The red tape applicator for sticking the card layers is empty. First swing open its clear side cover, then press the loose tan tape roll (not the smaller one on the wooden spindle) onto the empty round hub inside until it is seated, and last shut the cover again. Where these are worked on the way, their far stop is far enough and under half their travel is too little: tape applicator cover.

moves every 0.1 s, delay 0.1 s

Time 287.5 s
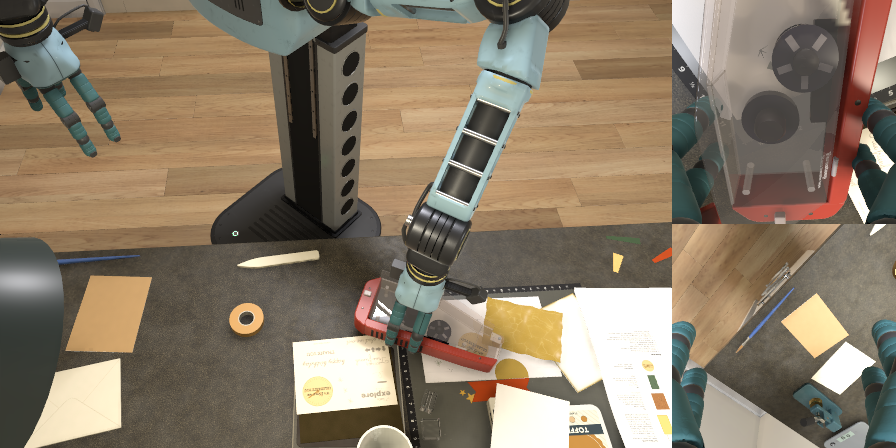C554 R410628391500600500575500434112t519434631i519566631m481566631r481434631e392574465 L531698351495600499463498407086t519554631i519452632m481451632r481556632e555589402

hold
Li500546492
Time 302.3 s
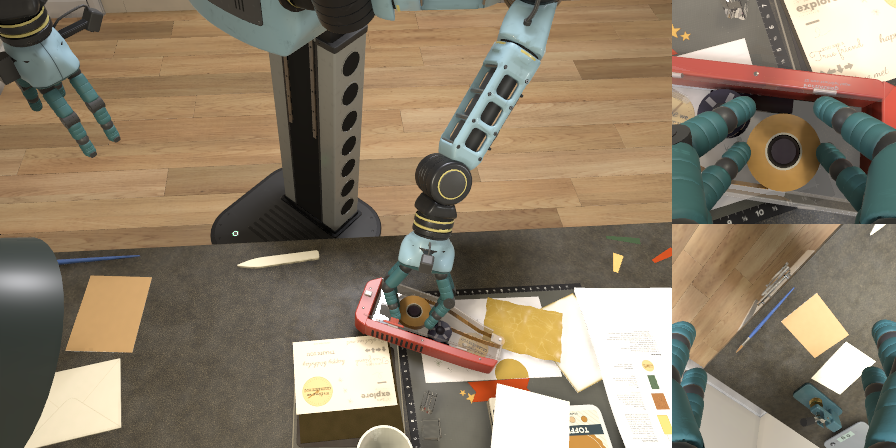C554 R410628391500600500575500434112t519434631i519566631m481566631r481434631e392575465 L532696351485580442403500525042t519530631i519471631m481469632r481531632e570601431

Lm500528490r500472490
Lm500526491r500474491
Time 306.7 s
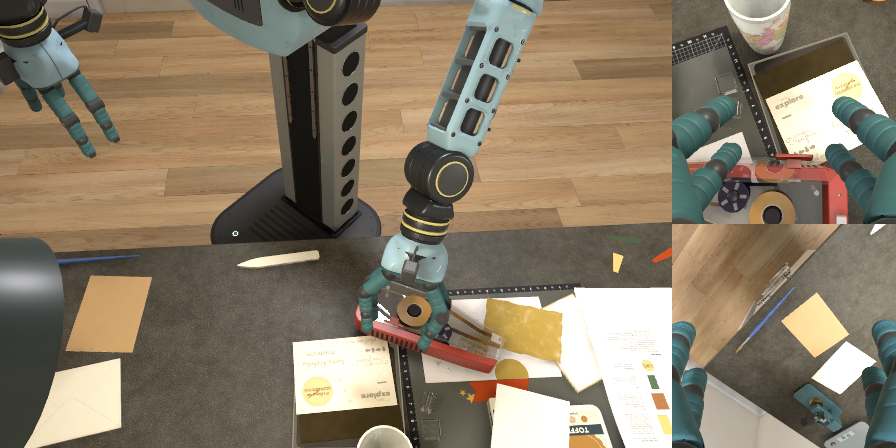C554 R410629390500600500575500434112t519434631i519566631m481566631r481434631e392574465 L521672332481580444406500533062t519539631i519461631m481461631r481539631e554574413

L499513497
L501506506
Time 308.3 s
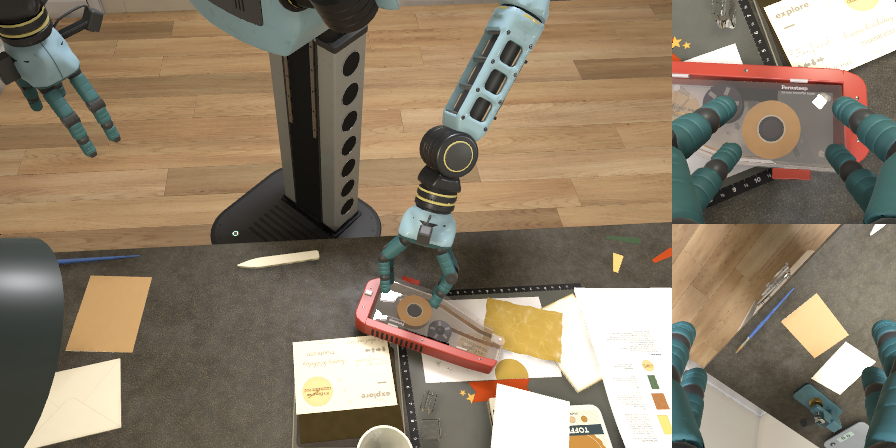C554 R410628391500600500575500434112t519434631i519566631m481566631r481434631e392575465 L530688357481580443405500533062t519539631i519461631m481461631r481539631e568591437

L501511503
L501511503
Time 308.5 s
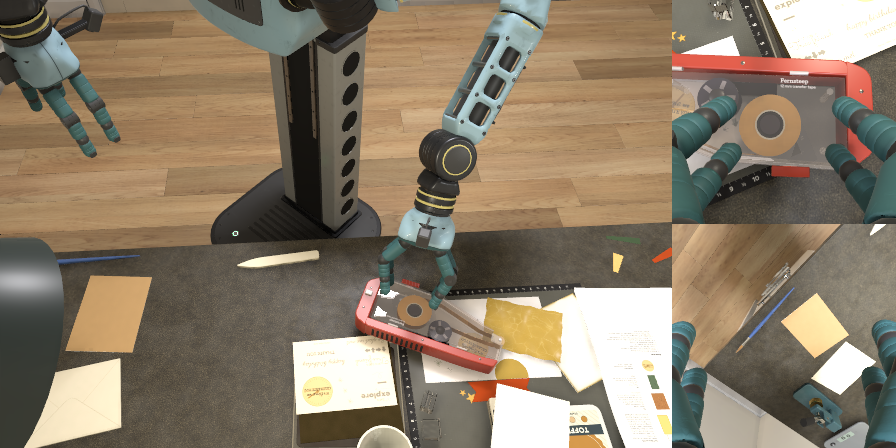C554 R410628391500600500575500434112t519434631i519566631m481566631r481434631e392575465 L531690358481580443406501533062t519539631i519461631m481461631r481539631e569593437

hold
L501509501
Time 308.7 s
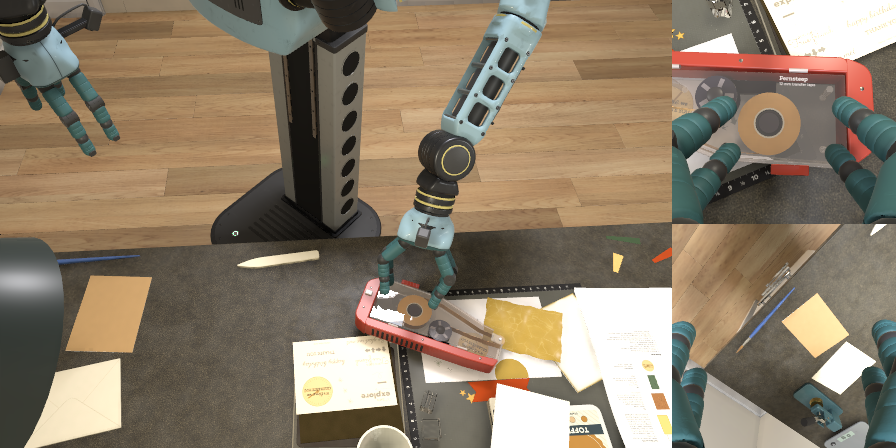C554 R410628391500600500575500434112t519434631i519566631m481566631r481434631e392575465 L530690358481580442406501533062t519539631i519461631m481460631r481538631e569594437

L502505500m500502501r500502501
L502500500e500499501
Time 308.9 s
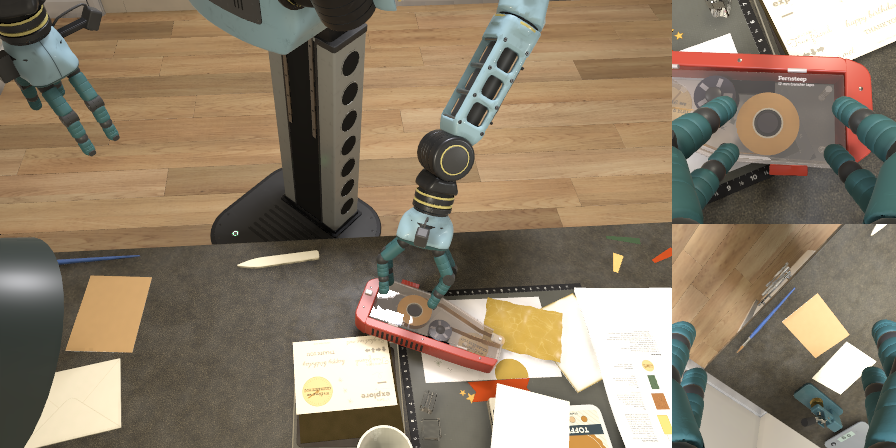C554 R410628391500600500575500434112t519434631i519566631m481566631r481434631e392575465 L530691358481580442406501533062t519539631i519461631m481459631r481537630e569594437

L502498500m500503501r500503501e500498502
L501498500e500499502
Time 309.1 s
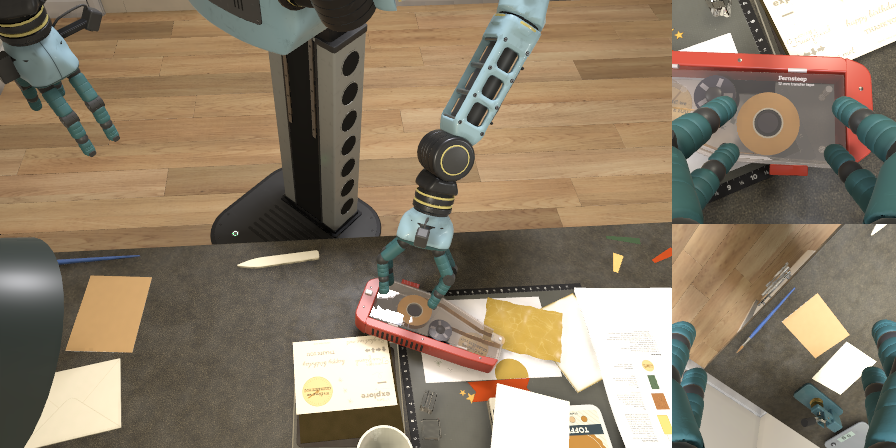C554 R410629391500600500575500434112t519434631i519566631m481566631r481434631e392575465 L530690358481580443406501533062t519539631i519461631m481460631r481538631e569593437

Le500500501
hold
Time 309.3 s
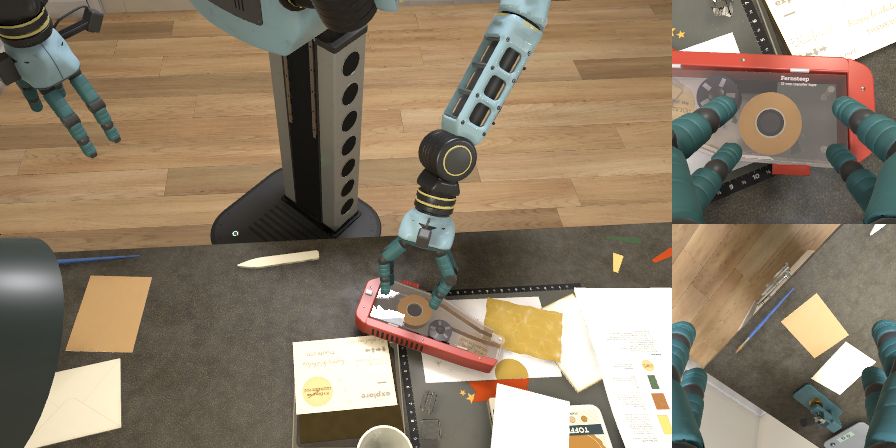C554 R410629390500600500575500434112t519434631i519566631m481566631r481434631e392575465 L531690358481580443405501533062t519539631i519461631m481462631r481540631e569593437

hold
Lr500499500
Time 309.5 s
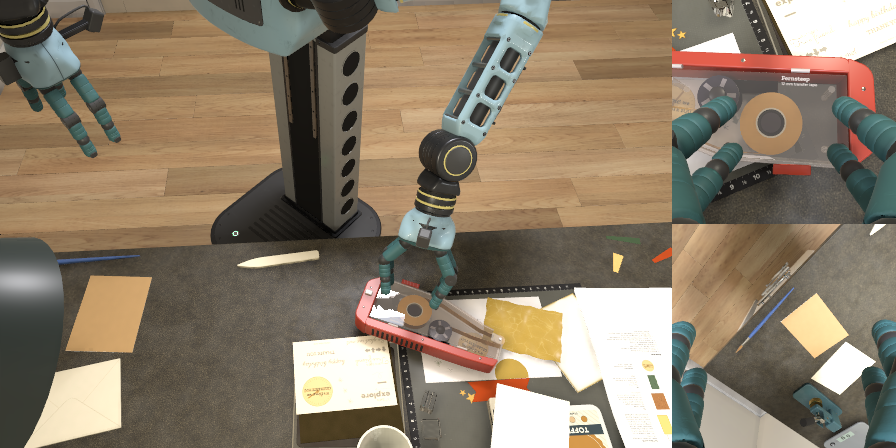C554 R410628391500600500575500434112t519434631i519566631m481566631r481434631e392575465 L531690358481580443405501533062t519539631i519461631m481462631r481540631e569593438

hold
L500499501t500503500i500497500m500498500r500502500
L500494501501500500500t500515500i500485500m500484500r500514500
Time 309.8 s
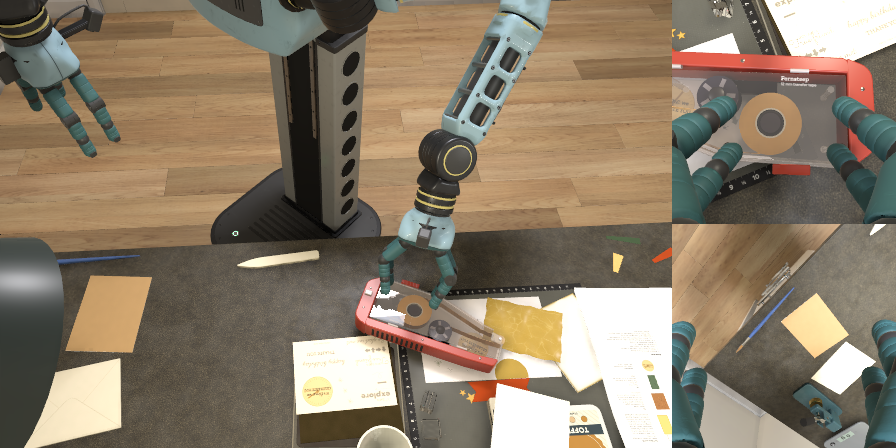C554 R410628391500600500575500434112t519434631i519566631m481566631r481434631e392575465 L531690358481580443405501533062t519539631i519461631m481461631r481540631e569593438

L500486501503500499500t500526500i500474500m500468498r500526500
L501477500506500498500t500521500i500477500m500473499e485460484
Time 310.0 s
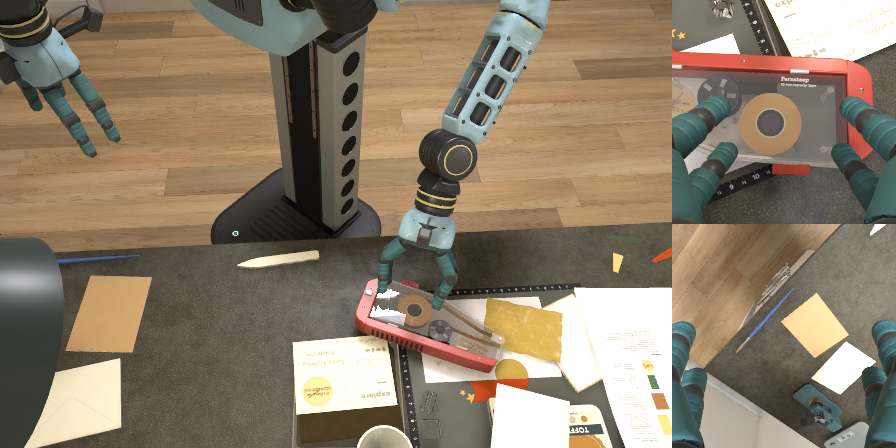C554 R410628391500600500575500434112t519434631i519566631m481566631r481434631e392575465 L531690358481580443405500533071t519544632i519457632m481458632r481543632e569593437

L501470500508500498500t500512499m500486499e474445478
L502465500510500497500e459432470
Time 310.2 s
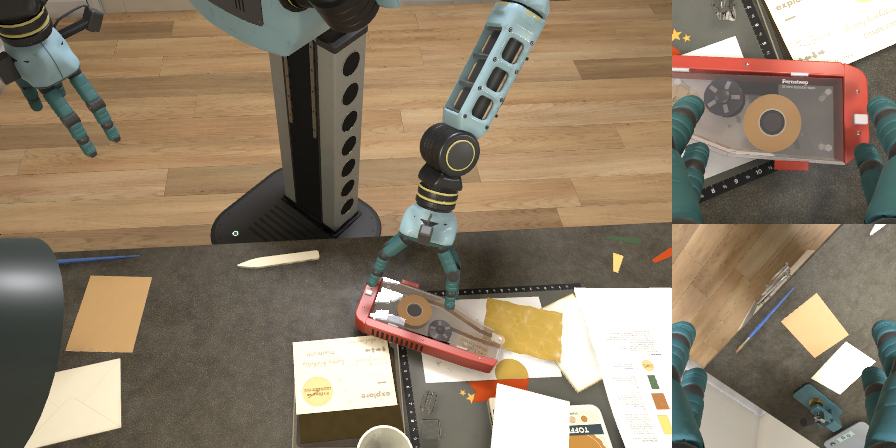C554 R410628391500600500575500434112t519434631i519566631m481566631r481434631e392575465 L531687358482582445405500533107t519562632i519440632m481436631r481561632e567587435

L503464498509500496500m500501500e449432469
L503467497509500496500e470460491
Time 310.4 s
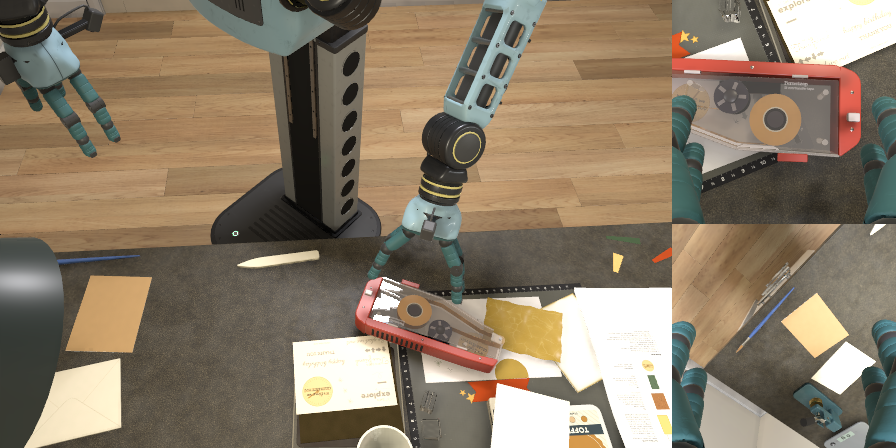C554 R410628391500600500575500434112t519434631i519566631m481566631r481434631e392575465 L532680358483586452405500532112t519566631i519434631m481433631r481566631e562577432

L501471497509500497500e495491512
L501473500510500499500e512510524
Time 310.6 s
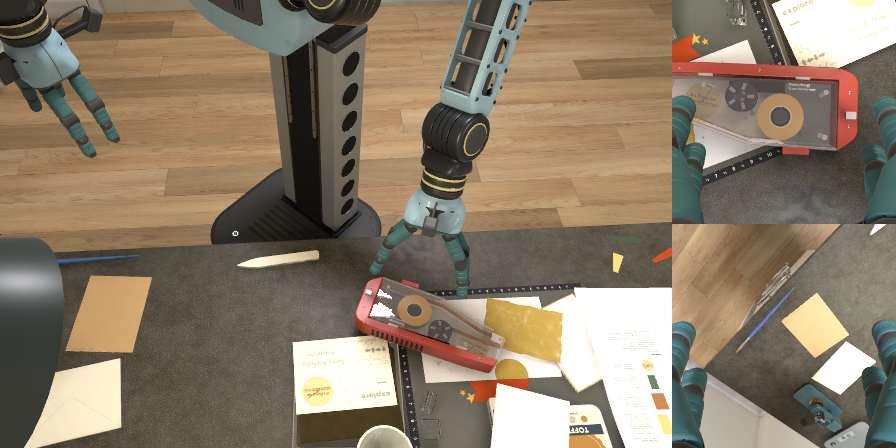C554 R410629390500600500575500434112t519434631i519566631m481566631r481434631e392574465 L532675357487589455405502532112t519566631i519434631m481434631r481566631e554567428

L501475502510501499500e513512520
L502477501509501499500e508508512
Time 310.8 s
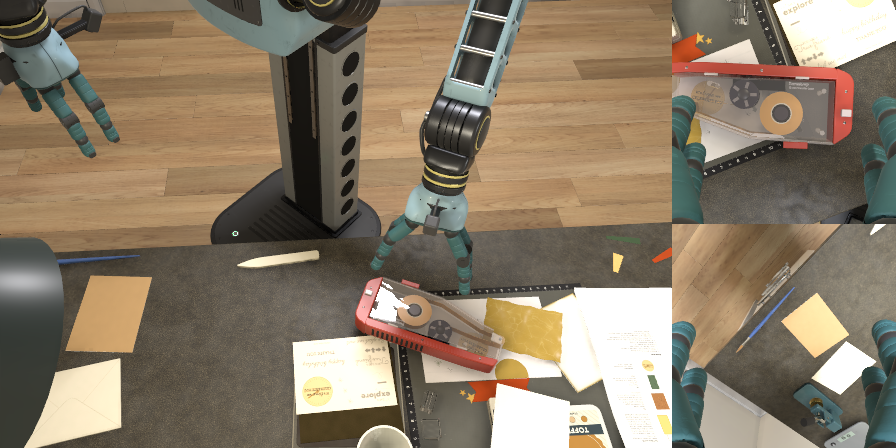C554 R410629390500600500575500434112t519434631i519566631m481566631r481434631e392574465 L532672357487590459405501532112t519566631i519434631m481434631r481566631e555568432

L501482500507501498500
L500488500
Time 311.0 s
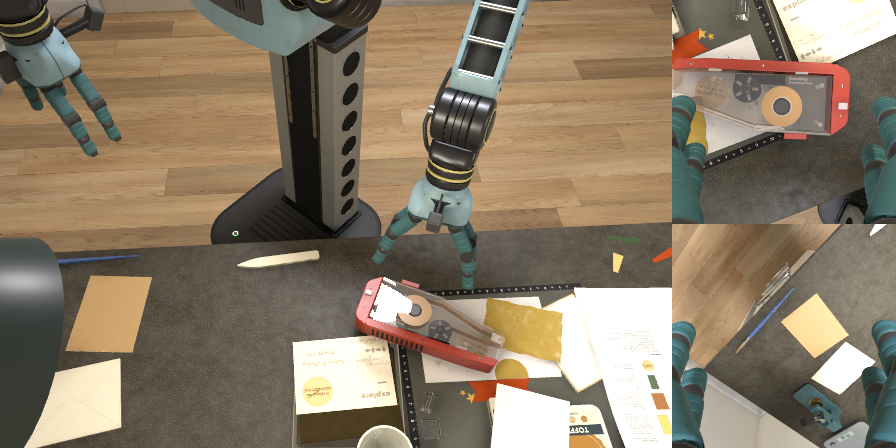C554 R410628391500600500575500434112t519434631i519566631m481566631r481434631e392574465 L533667357488593465406500533112t519566631i519434631m481434631r481566631e557569435

hold
hold
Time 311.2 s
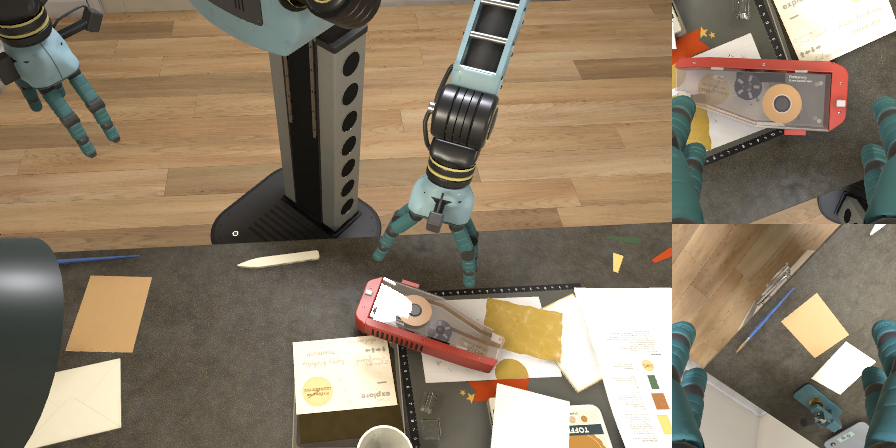C554 R410629390500600500575500434112t519434631i519566631m481566631r481434631e392574465 L533665357489594468406500533112t519566631i519434631m481434631r481566631e557569435

hold
hold
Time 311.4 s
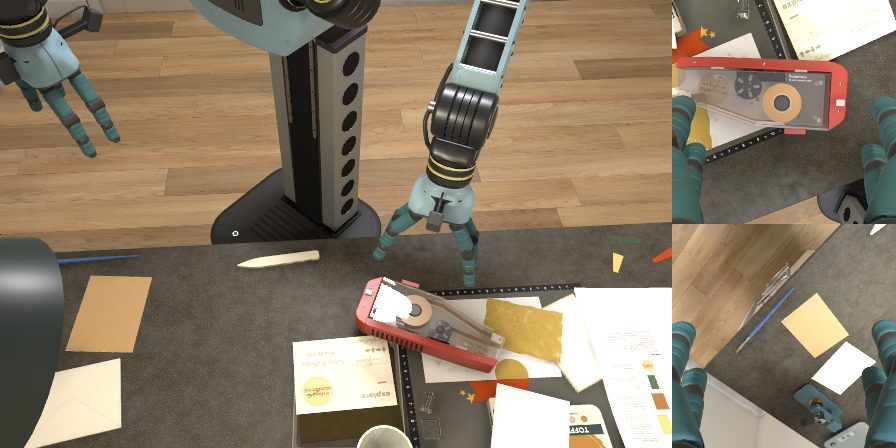C554 R410628391500600500575500434112t519434631i519566631m481566631r481434631e392574465 L533665357489594468406500533112t519566631i519434631m481434631r481566631e557569435

hold
hold
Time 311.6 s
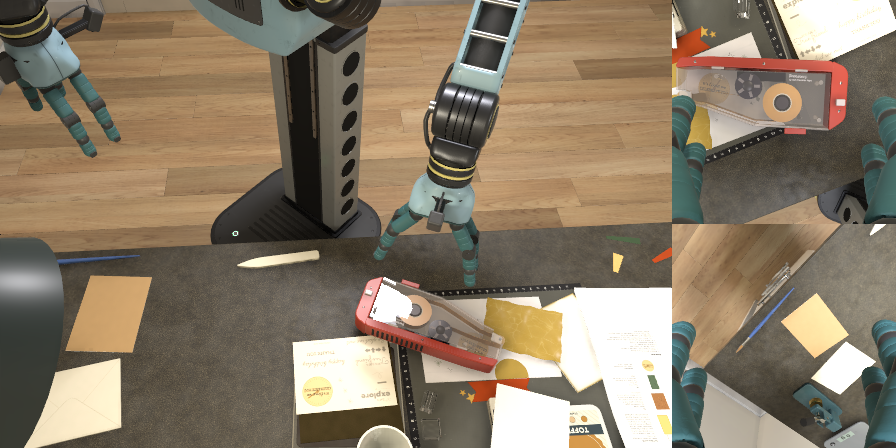C554 R410628391500600500575500434112t519434631i519566631m481566631r481434631e392574465 L533665357489594468406500533112t519566631i519434631m481434631r481566631e557569435

hold
hold
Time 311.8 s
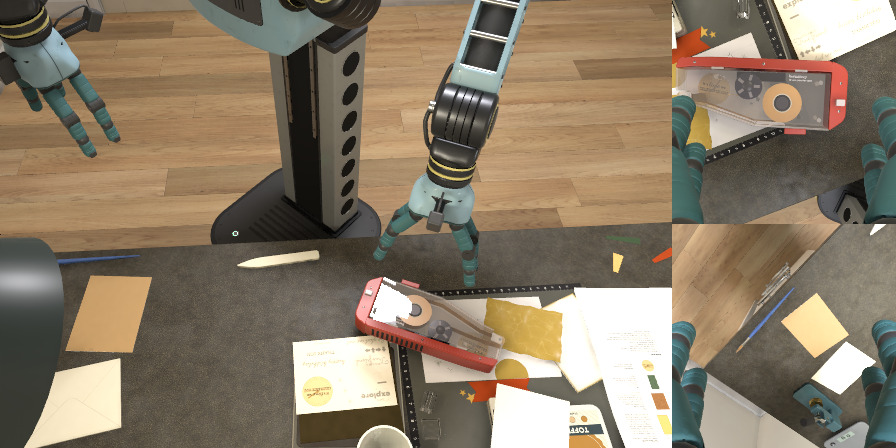C554 R410628390500600500575500434112t519434631i519566631m481566631r481434631e392574465 L533665357489594468406500533112t519566631i519434631m481434631r481566631e557569435

hold
hold
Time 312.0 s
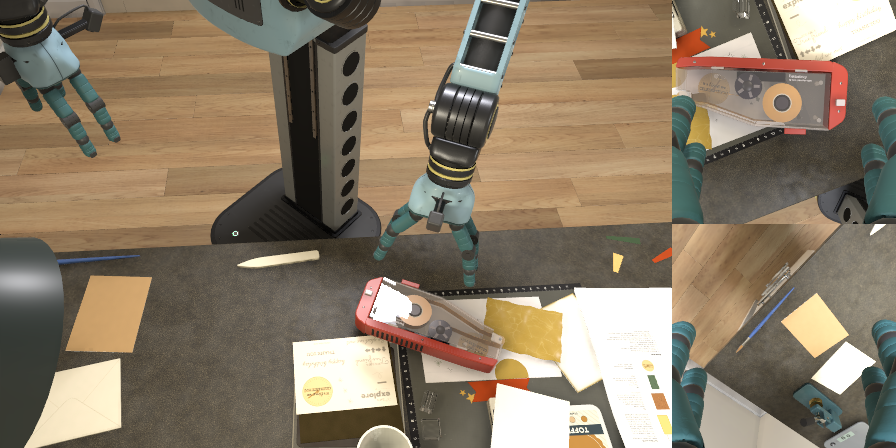C554 R410628391500600500575500434112t519434631i519566631m481566631r481434631e392574465 L533665357489594468406500533112t519566631i519434631m481434631r481566631e557569435

hold
hold
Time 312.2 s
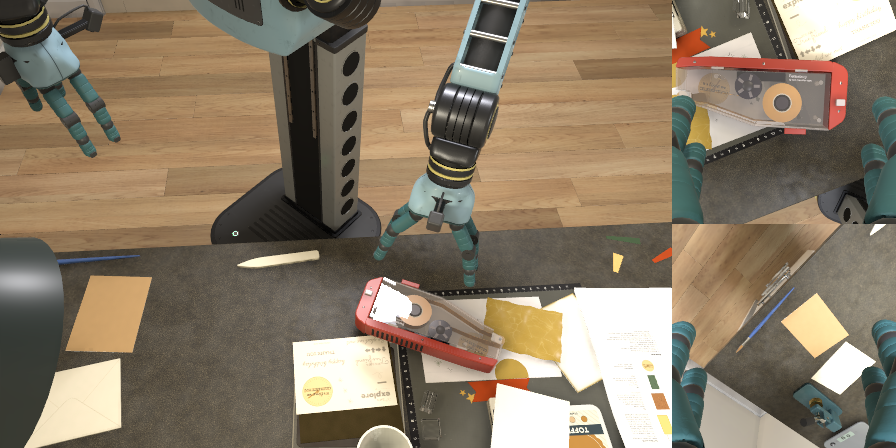C554 R410628391500600500575500434112t519434631i519566631m481566631r481434631e392574465 L533665357489594468406500533112t519566631i519434631m481434631r481566631e557569435

done
